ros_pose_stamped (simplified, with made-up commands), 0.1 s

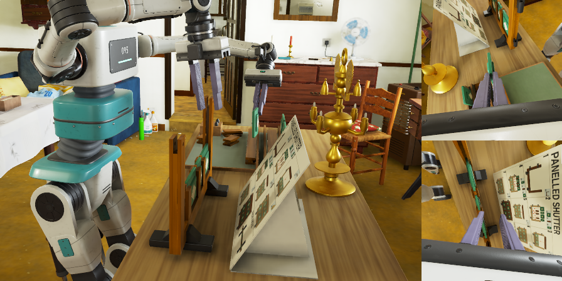R 474 -219 304, 15 4 -99, 96 -26 14, 38. L 549 203 201, -2 -70 -72, -100 7 -5, 6. Base. Camera 725 -1309 546, -21 93 -29, 97 23 3
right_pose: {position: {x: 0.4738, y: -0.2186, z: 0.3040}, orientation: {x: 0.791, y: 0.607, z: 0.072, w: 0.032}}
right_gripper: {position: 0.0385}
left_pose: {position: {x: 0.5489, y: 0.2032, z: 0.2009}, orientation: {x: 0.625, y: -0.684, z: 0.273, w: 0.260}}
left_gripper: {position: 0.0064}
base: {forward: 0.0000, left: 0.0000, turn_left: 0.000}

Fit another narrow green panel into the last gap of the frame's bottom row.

right_pose: {position: {x: 0.4816, y: -0.1679, z: 0.3220}, orientation: {x: 0.815, y: 0.565, z: 0.124, w: 0.005}}
left_pose: {position: {x: 0.5446, y: 0.1540, z: 0.2147}, orientation: {x: 0.594, y: -0.710, z: 0.269, w: 0.265}}
left_gripper: {position: 0.0000}
base: {forward: -0.0001, left: 0.0000, turn_left: 0.000}
